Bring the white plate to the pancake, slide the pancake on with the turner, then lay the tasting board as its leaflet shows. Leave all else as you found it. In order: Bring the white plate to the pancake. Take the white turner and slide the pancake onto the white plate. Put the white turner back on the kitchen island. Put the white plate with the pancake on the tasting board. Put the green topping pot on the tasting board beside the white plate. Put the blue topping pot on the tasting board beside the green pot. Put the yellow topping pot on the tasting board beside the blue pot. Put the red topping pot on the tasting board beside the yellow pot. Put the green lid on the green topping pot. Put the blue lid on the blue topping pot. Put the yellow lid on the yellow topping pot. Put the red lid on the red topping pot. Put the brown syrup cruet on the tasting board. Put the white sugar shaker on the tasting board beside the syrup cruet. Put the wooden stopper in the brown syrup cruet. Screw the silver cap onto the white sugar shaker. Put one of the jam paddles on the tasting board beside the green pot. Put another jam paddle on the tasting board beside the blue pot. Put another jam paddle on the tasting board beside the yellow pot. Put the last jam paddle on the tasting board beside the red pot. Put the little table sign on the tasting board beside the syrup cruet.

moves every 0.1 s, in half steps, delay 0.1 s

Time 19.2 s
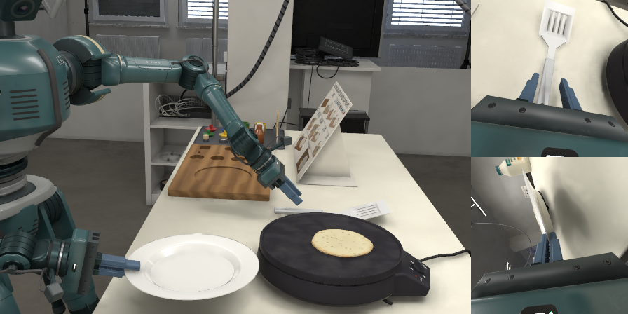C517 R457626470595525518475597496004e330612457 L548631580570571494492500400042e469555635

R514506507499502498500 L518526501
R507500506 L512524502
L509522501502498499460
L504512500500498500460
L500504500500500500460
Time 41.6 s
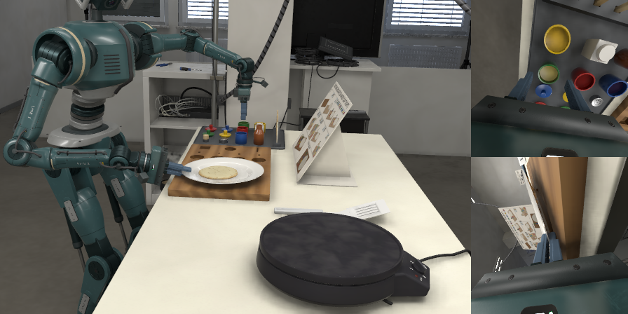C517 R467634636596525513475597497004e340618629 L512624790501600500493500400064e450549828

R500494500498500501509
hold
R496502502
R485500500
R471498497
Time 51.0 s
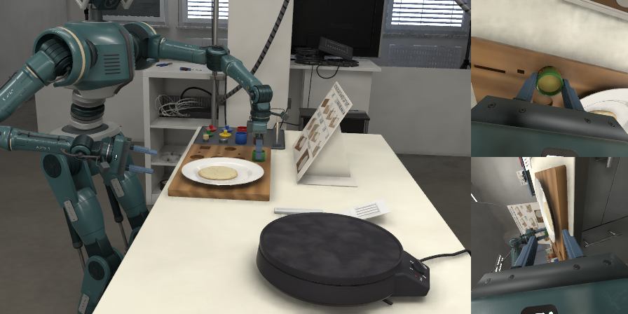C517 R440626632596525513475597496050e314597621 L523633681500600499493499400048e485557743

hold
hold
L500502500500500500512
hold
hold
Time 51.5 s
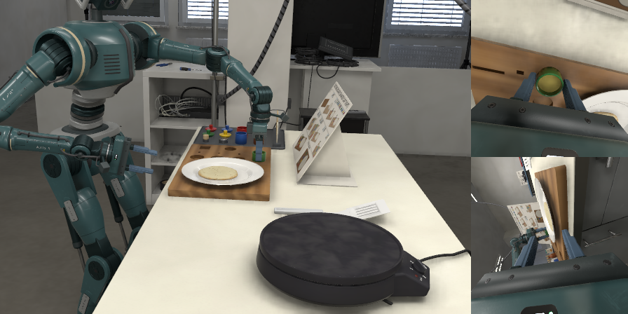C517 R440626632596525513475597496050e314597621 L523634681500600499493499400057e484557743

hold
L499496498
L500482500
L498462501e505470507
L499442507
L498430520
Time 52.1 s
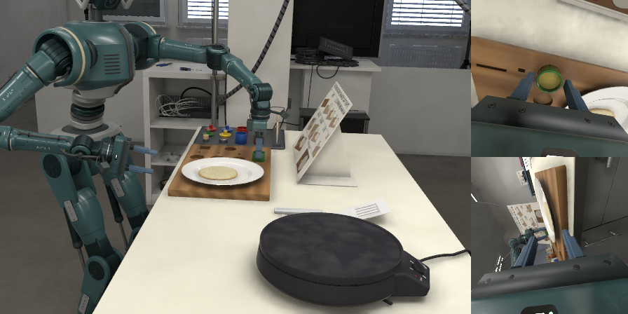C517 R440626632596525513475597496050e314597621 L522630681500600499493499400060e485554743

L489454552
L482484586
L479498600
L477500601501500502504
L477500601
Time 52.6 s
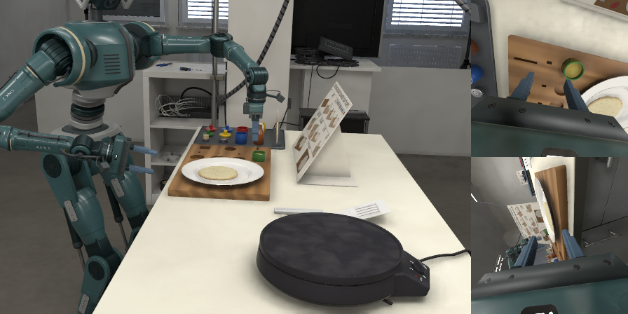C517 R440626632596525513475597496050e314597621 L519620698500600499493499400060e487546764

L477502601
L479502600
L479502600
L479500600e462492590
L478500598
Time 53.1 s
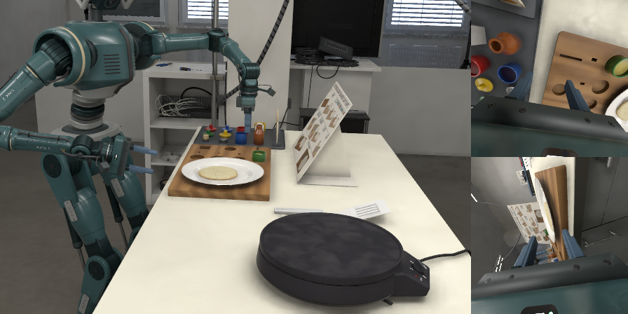C517 R440626632596525513475597496050e314597621 L513620725500600499493499400064e481544791

L480502591
L484506576
R500500500 L491516545
L496524517
L499518503
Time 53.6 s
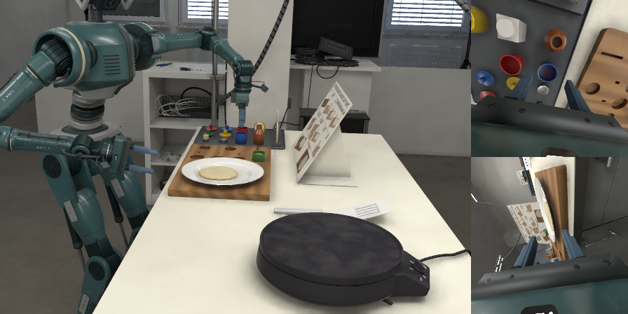C517 R440626632596525513475597496050e314598621 L509622747500600499493499400064e471545809

hold
hold
hold
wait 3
L500514500
L500530500
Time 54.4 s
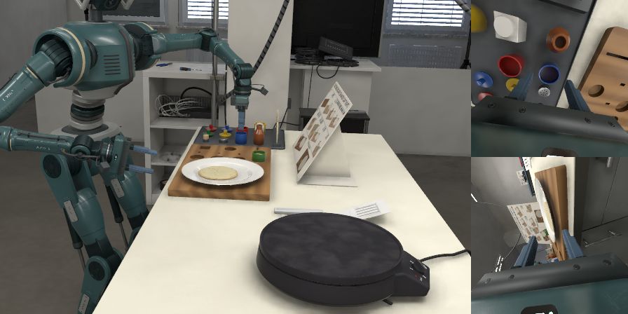C517 R440626632596525513475597496050e314598621 L509624747500600500493500400064e471546809

L500540500501500497500
L500542500
L500534500
L500524500
L500512500
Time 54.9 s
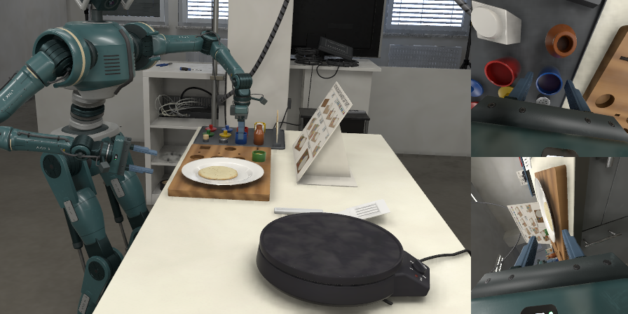C517 R440626632596525513475597496050e314598621 L509634747501600500493500400064e473549807

L500504500
hold
L500500500500500500460
L500500500500500500460
L500500500500500500460
L500500500500500500460
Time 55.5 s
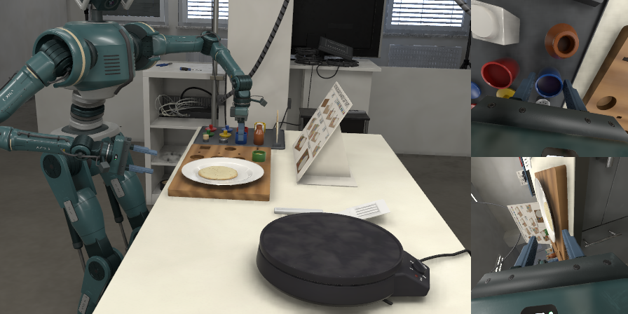C517 R440626632596525513475597496050e314598621 L509635747501600500493500400055e473550807

L500500500500500500460
L500500500500500500490
L499490498500500500490
L498474496500500500490e498484501
L498464479
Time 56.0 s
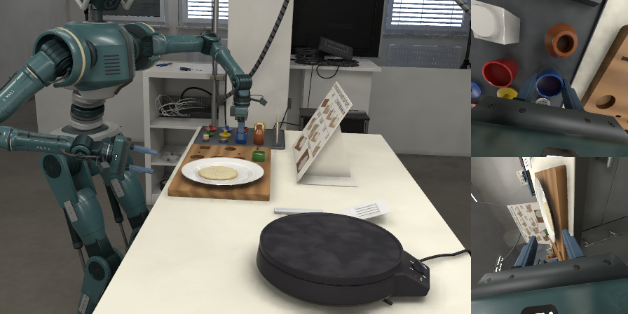C517 R440626632596525513475597496050e314598621 L509635747501600500493500400048e473549807

L497464451
L498474423
L496488408
L496498402
L495500400
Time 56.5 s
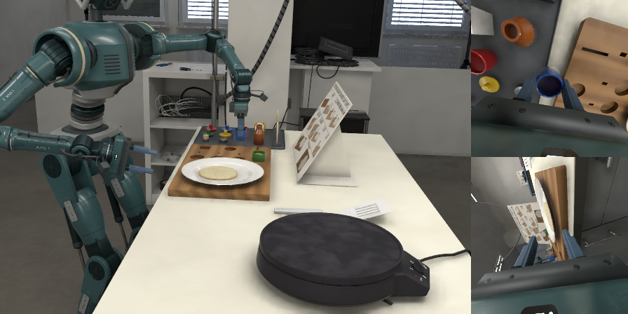C517 R440626632596525513475597496050e314597621 L508627729501600501493501400048e479546797

L494500398498500501500e530498411
L495500400
L497500399
L494500398
L495498405
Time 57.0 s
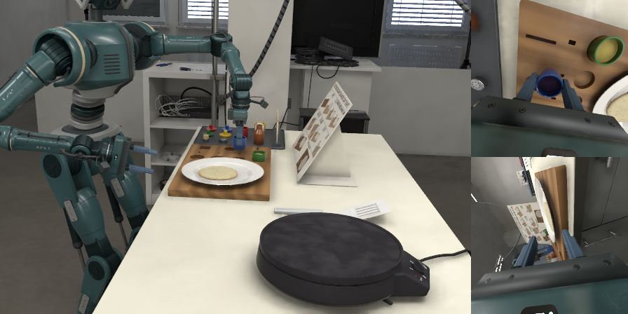C517 R440626632596525513475597496050e314597621 L506628701500600500493500400048e487547772

L496498413
L495502432
L498508460
L500510478
hold
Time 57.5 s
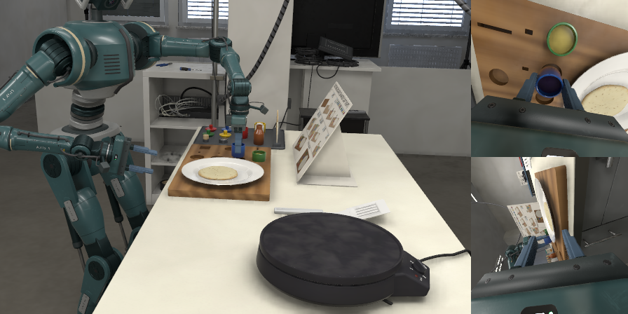C517 R440626632596525513475597496050e314597621 L505629683500600500493500400048e487550753

hold
hold
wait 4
L500502500
L503506501
L503510501
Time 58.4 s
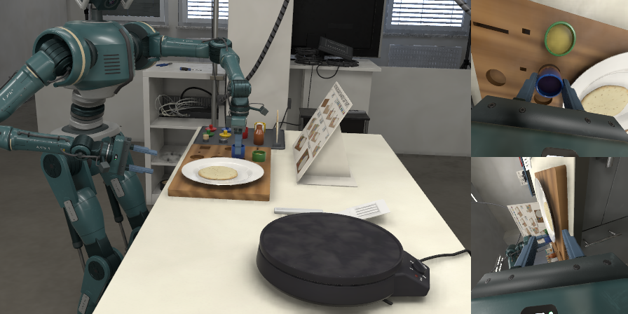C517 R440626632596525513475597496050e314597621 L505629682500600500493500400048e487551752

L500510500
L500508500
L500510500
L500510500
L500510500
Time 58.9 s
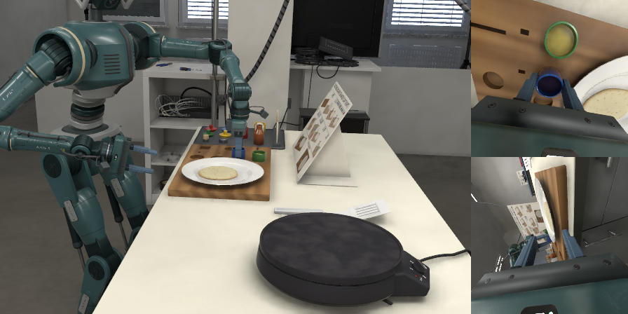C517 R440626632596525513475597496050e314597621 L505632682500600500493500400048e486552752

L498510501
L498510501
L500506500
hold
L500502500
hold
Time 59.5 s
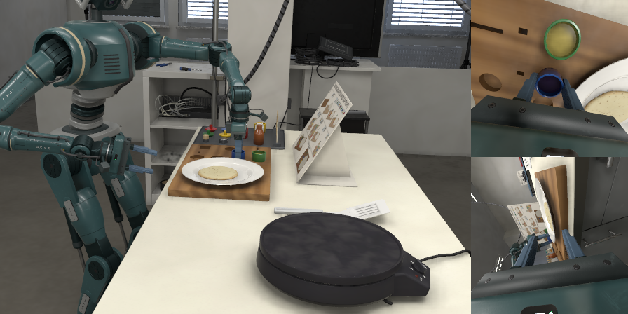C517 R440626632596525513475597496050e314597621 L505634682500600500493500400048e486554751

hold
L500502500500500500512
hold
hold
hold
L500490500
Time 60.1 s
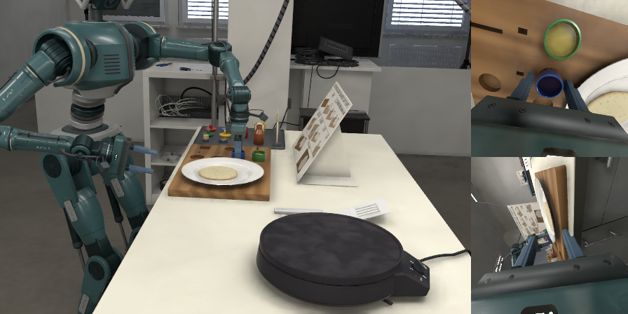C517 R440626632596525513475597496050e314597621 L505635682500600500493500400060e486554751

L500474500
L501452502
L502430506
L506430526
L513450562e502464562
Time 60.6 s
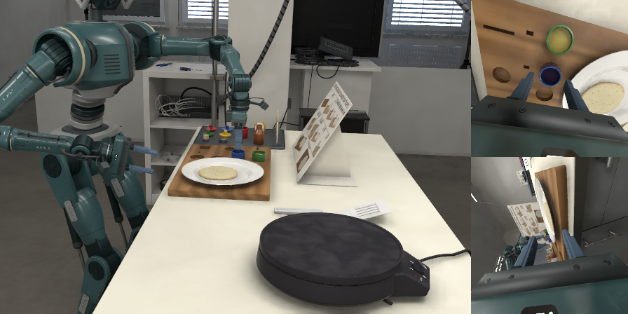C517 R440626632596525513475597496050e314597621 L506622683501600500493500400060e487548753

L518476588e500476578
L521492595
L521498597501500502504
L521500597
L521500597
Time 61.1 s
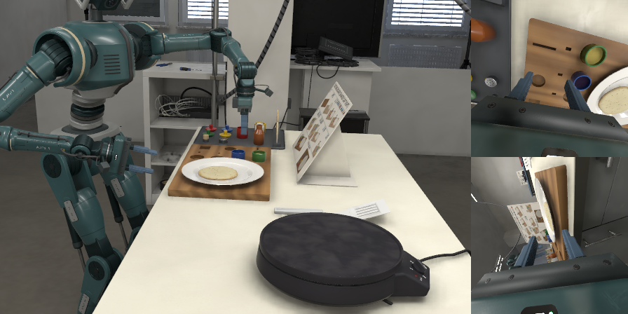C517 R440626632596525513475597496050e314597621 L510617705500600500493500400064e486543775

L521500597
L522500599
L522502599e471498566
L522502599
L521500597
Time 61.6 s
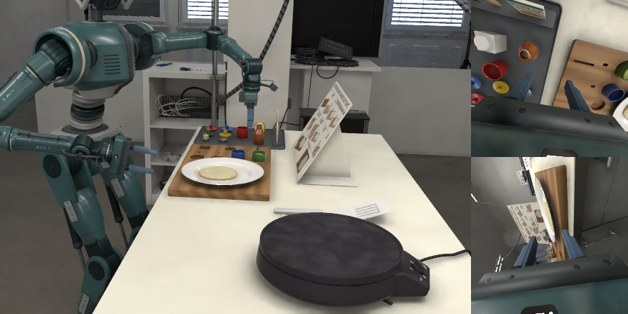C517 R440626632596525513475597496050e314597621 L517618736500600500493500400064e479543796

L521500597
L521500597
L522500599
L522500599
L523500597
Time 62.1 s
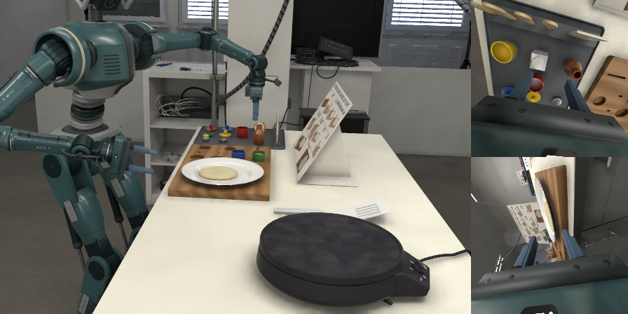C517 R440626632596525513475597496050e314597621 L524617763500600500493500400064e469545811

L523500597e476500525
L521506591
L517516577
L512526554
L506530524
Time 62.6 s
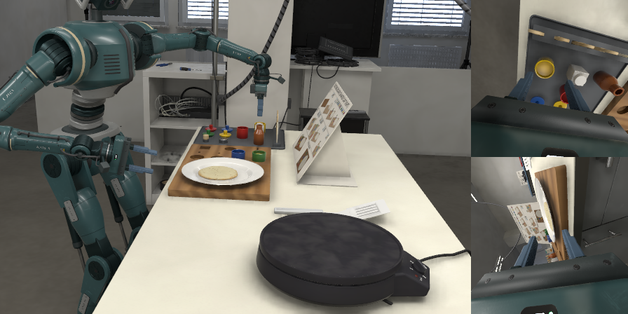C517 R440626632596525513475597496050e314597621 L529620787500600500493500400064e463547818

L500524504
L499512498
hold
hold
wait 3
L500514500
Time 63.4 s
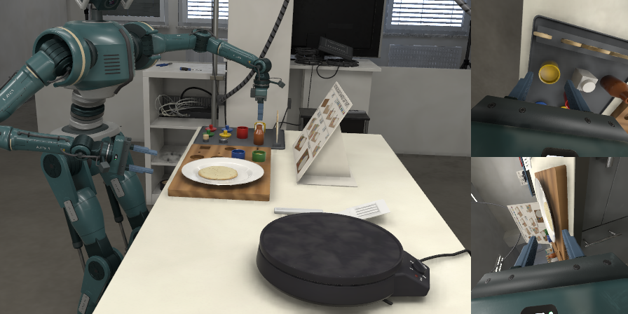C517 R440626632596525513475597496050e314597621 L529624789500600500493500400064e463548818

L500528500
L500538500
L500540500
L500534500
L500524500
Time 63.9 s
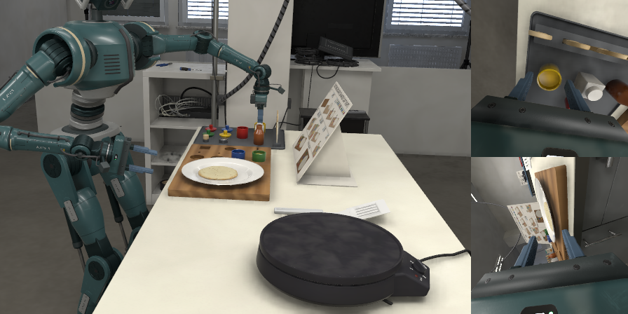C517 R440626632596525513475597496050e314597621 L529631788500600500493500400064e464550817

L500512500
hold
hold
L500500500499502498460
L500500500499500498460
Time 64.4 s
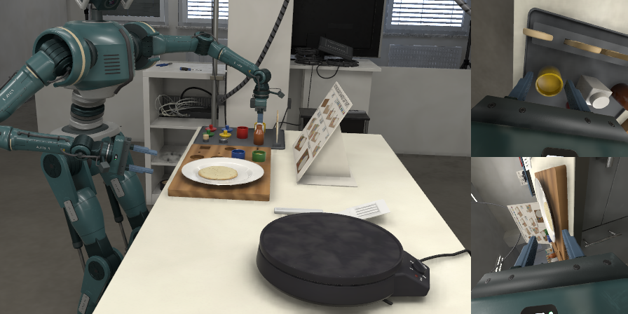C517 R440626632596525513475597496050e314597621 L530635788500600500492500400064e465551816

L500500500500500500460
L500500500501500502460
L500500500500500500460
L500500500500500500490
L500498500500500500490
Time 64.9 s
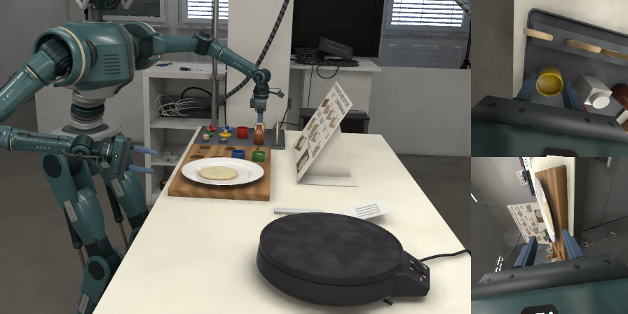C517 R440626632596525513475597496050e314597621 L530635789501600500492500400048e465551816

L500482500500500500490
L500462500
L498440494
L495424487
L487426464e492478506
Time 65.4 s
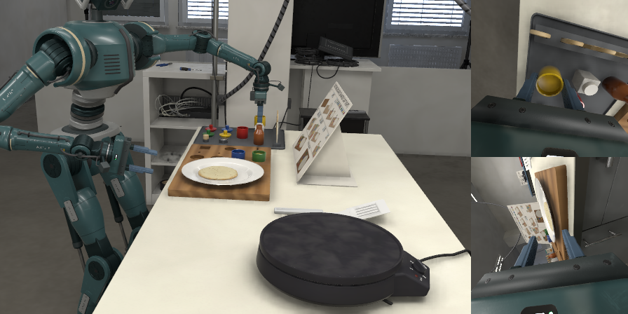C517 R440626632596525513475597496050e314597621 L529625788501600500492500400048e463549818

L477440440e501478497
L469462422
L463484412
L463496407
L463500407
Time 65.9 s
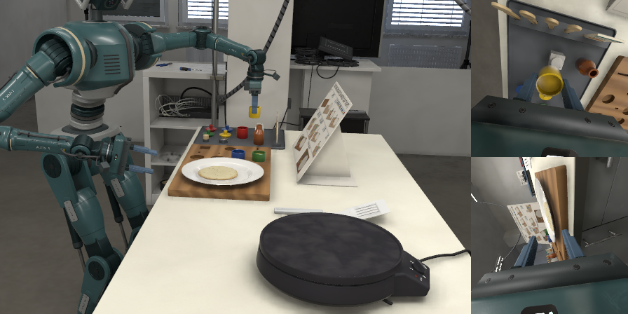C517 R440626632596525513475597496050e314597621 L521613768501600500492500400048e464545817

L463500407
L463500407
L463500407e532488458
L462500405e537488448
L463500407e535486444
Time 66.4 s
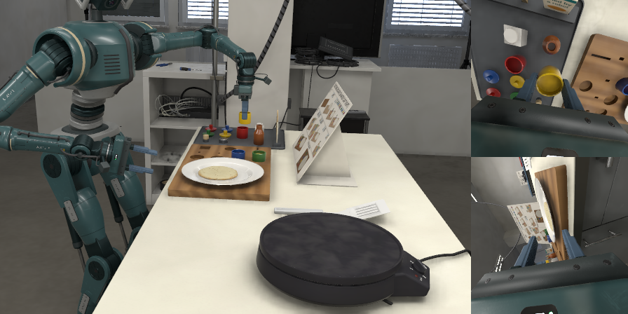C517 R440626632596525513475597496050e314597621 L511613742501600500492500400048e472543808

L461500408
L463498407
L463498407
L463500407
L463500407
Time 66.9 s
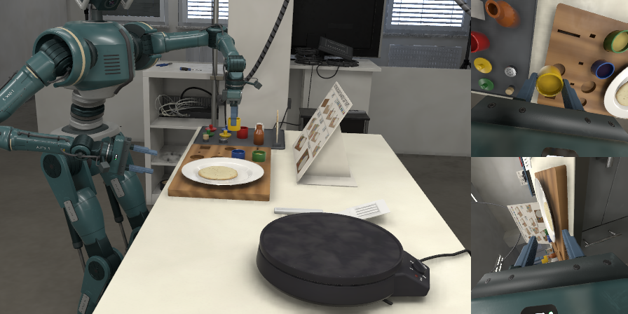C517 R440626632596525513475597496050e314597621 L501613719500600500492501400048e481541790

L463500407
L463502407e515496413
L464514409e511502413
L468530418e506514422
L476550438e503528434
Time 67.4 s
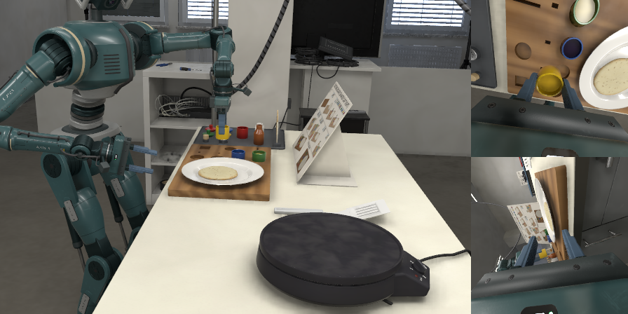C517 R440626632596525513475597496050e314597621 L491615693500600500492500400048e487541767

L486560462e500530454
L494552485e500530480
L498536494e500522489
L500518500
hold
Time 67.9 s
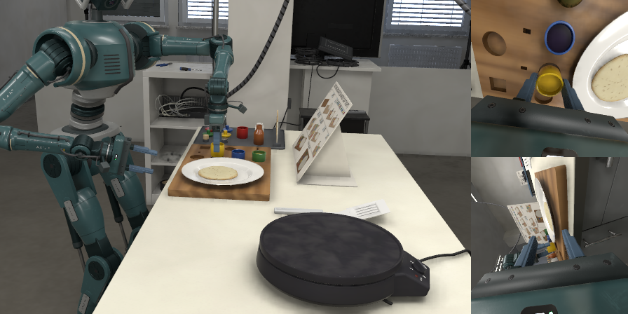C517 R440626632596525513475597496050e314597621 L487629684500600500492500400048e487548755

hold
L500500500
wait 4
L500502500
L502506499
L502508499498500501500
L500508500
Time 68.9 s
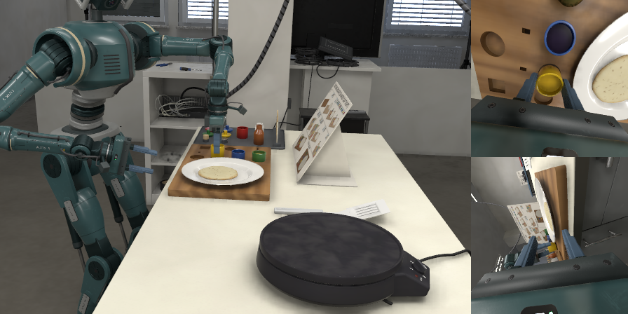C517 R440626632596525513475597496050e314597621 L487630684500600500492500400048e487549755

L500510500
L500510500
L500510500
L500510500
L500510500
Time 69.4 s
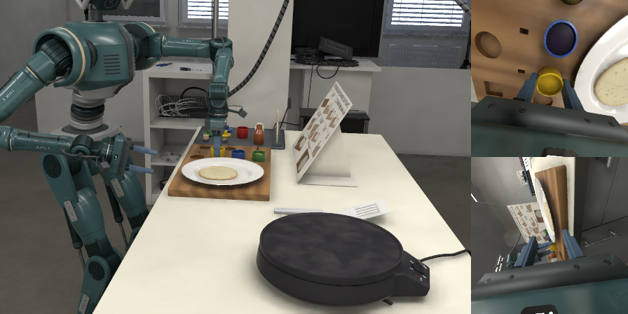C517 R440626632596525513475597496050e314597621 L487632684500600499492499400048e487551755

L500508500
L500506500
hold
hold
L500500500
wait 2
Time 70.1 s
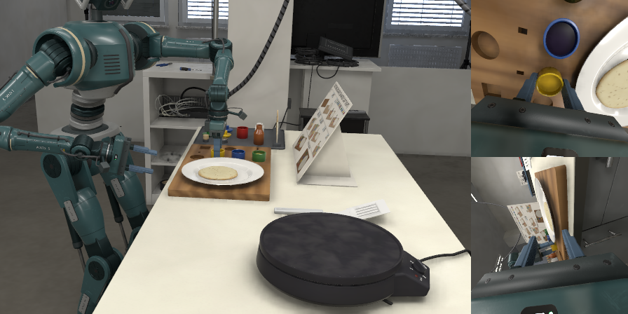C517 R440626632596525513475597496050e314597621 L487634684500600499492499400048e487552755

hold
L500500500500500500512
hold
hold
hold
L500494500
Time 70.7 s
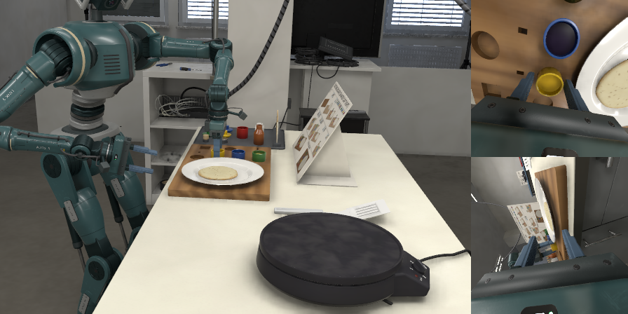C517 R440626632596525513475597496050e314597621 L487634684500600499492499400060e487552755

L500480500
L501462502
L502438506
L506436524
L514460559
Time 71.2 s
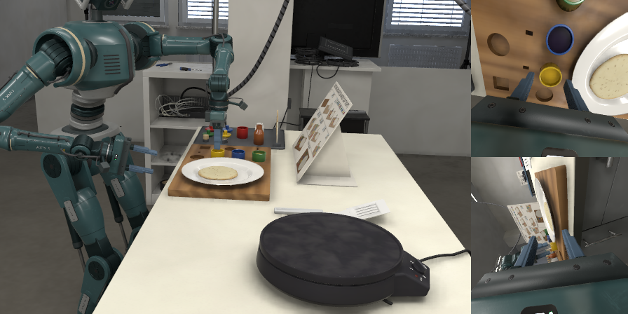C517 R440626632596525513475597496050e314597621 L487623685500600499492499400060e487547757

L523488586
L528498597
L525500596503500501504
L524500594e480496587
L525502596e475494580
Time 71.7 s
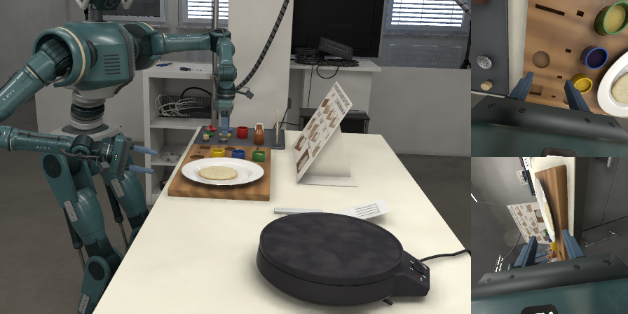C517 R440626632596525513475597496050e314597621 L494620709500600500492500400064e485544779

L526502598e468496585
L525500596e465502578
L525500596e460506575
Re501498497 L525500596e457506572
L526500598e453506570
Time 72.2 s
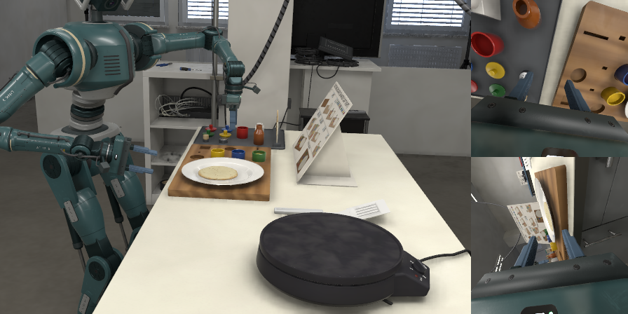C517 R440626632596525513475597496050e314598621 L501620736500600500492500400064e476544802

L528500597e454508561
L528502597e453508554
L525502591
L522504584
L516508565
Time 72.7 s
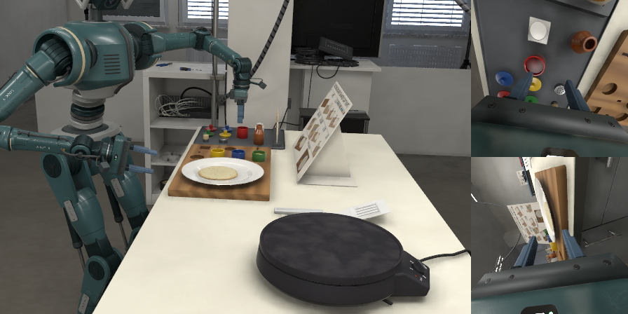C517 R440626632596525513475597496050e314597621 L509620762500600500492500400064e463546818

L510518533
L504522509
L501514502
L500504500
hold
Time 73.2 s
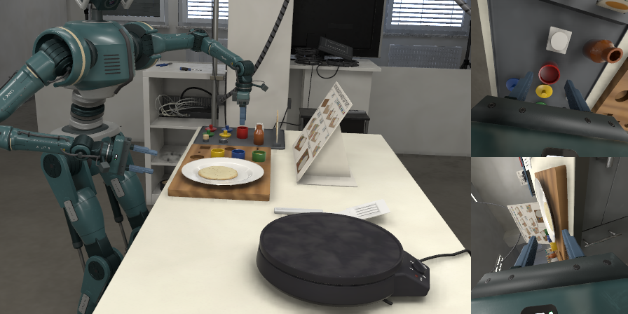C517 R440626632596525513475597496050e314597621 L510624769500600500492500400064e460548821

hold
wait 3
L500514500
L500528500
L498538501
L498542501
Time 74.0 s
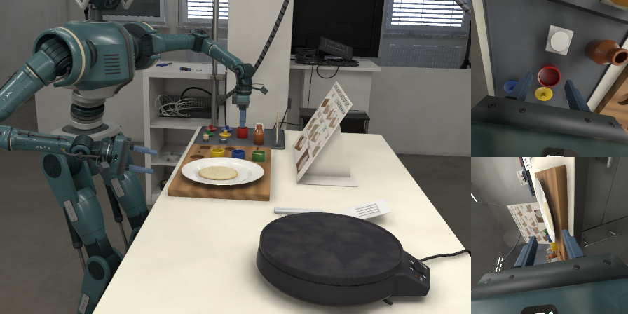C517 R440626632596525513475597496050e314597621 L510628769500600500492500400064e461548820

L500534500
L502522499
L500512500
hold
hold
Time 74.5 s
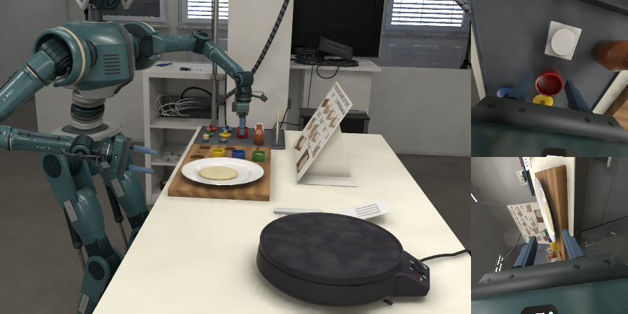C517 R440626632596525513475597496050e314597621 L510635769500600500492500400064e462550819

L500500500499498498460
L500500500499498498460
L500500500500500500460
L500500500500500500460
L500496500500500500490
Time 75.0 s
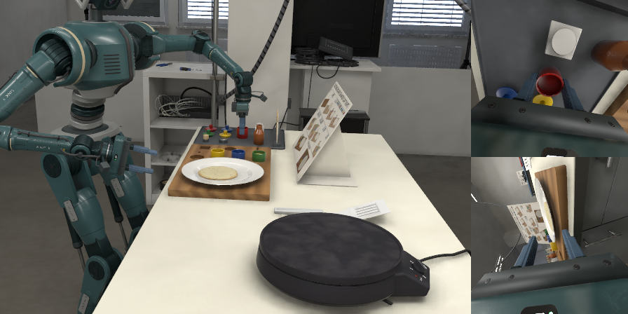C517 R440626632596525513475597496050e314597621 L510635769501600500493500400048e462550819

L499482498500500500490
L496466491500500500490
L483462464
L468470435e516486482
Re500500500 L461482417e532486469
